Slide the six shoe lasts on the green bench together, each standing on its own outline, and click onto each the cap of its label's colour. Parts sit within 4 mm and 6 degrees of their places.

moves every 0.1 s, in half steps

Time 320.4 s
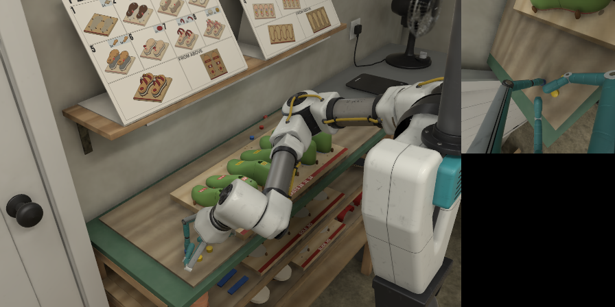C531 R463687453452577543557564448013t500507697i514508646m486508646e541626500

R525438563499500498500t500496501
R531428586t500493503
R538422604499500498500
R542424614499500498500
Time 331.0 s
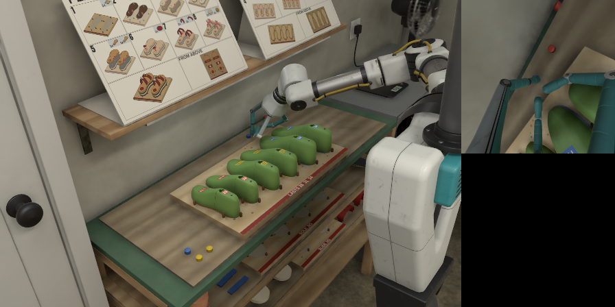C531 R510688590457582538561558445009t500500700i514508646m486508646e622604525

R501518502
R502512499
R496506498
R489500499
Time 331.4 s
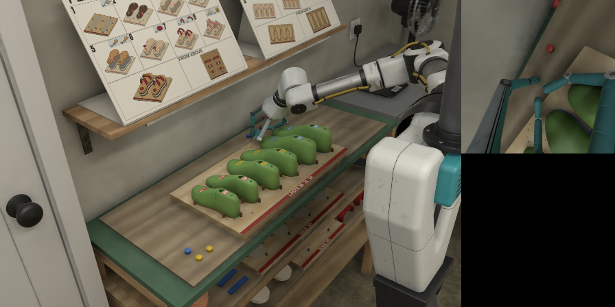C531 R510690591457582539561558445009t500500700i514508646m486508646e622605525

R480498501
R474496501
R474496501
R479496500
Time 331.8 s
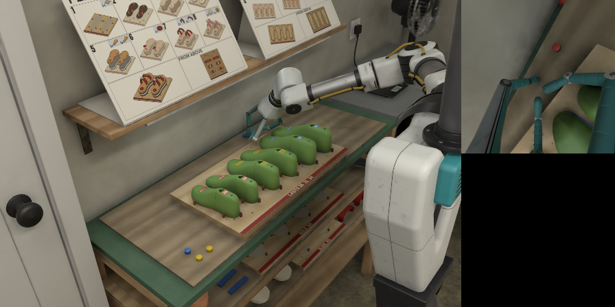C531 R507691591457582539561558445009t500500700i514508646m486508646e618605526

R489494499
R496490495
R503484492501500502500
R507478486
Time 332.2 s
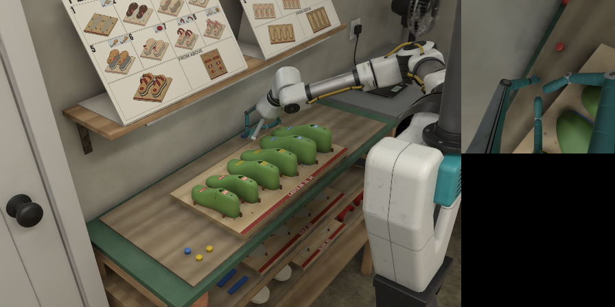C531 R506690591457582539561558445009t500500700i514508646m486508646e617605526

R504472480504500505500
R499468474505500506500
R495472475506500508500
R493476480506500508500
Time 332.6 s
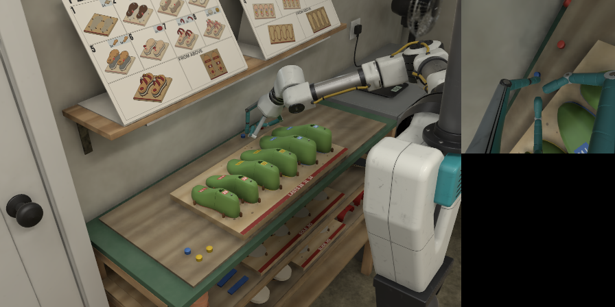C531 R506685588454579541559561447009t500500700i514508646m486508646e621605525

R494484487
hold
hold
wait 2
R498498501
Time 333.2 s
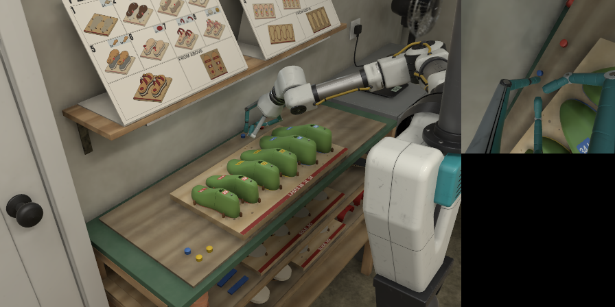C531 R505684587453578542557563448009t500500700i514508646m486508646e622605525

R494502508e487496503
R486510514
R483516520
R484522519
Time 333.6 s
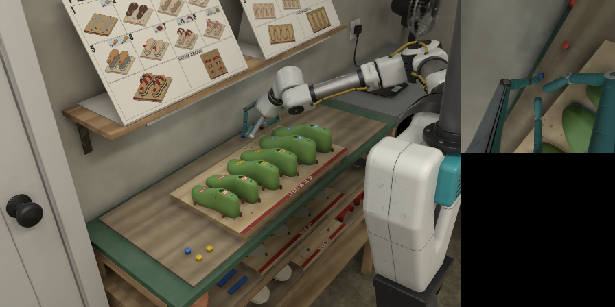C531 R504685589453578542557563448009t500500700i514508646m486508646e620605525

R488524513
R494522508
R497518503
R497514500
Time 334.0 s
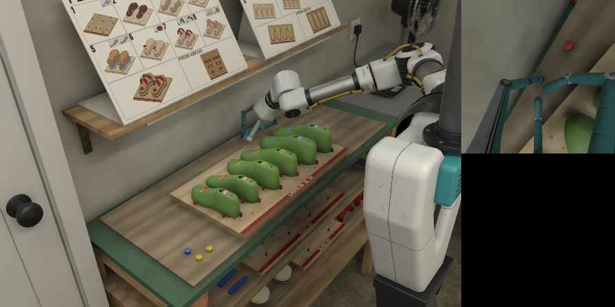C531 R502689592453578542558563448009t500500700i514508646m486508646e617607526

hold
R495506494
R490506488
R476506478t500501500
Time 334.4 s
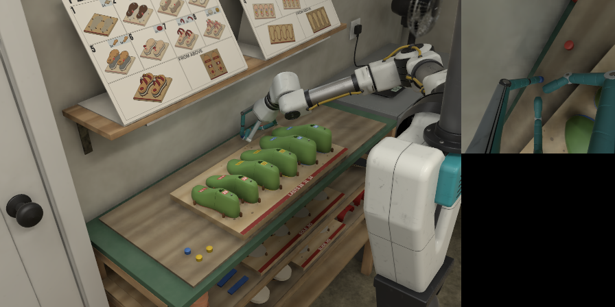C531 R501690592453577542557563448009t500499700i514508646m486508646e616607526

R464506467503500500500
R451504455t500503499
R442504444
R437504435
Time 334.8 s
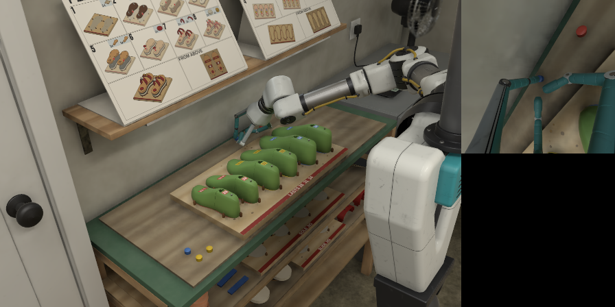C531 R495690586453577544557564449010t500498700i514508646m486508646e612609526

R436504431t500504499
R434504425
R432504424
R431504422t500505498
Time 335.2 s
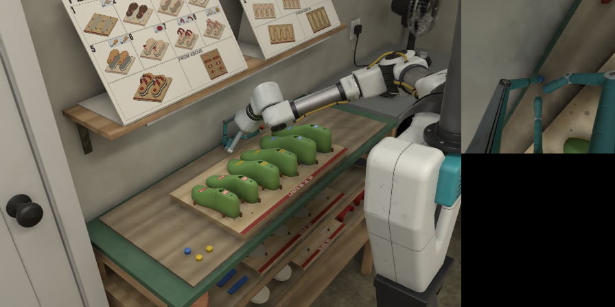C531 R485690576453576544557565449009t500499700i514508646m486508646e606611526

R431504422
R434504422e446512499
R433506421e444512495
R434506422e442512494
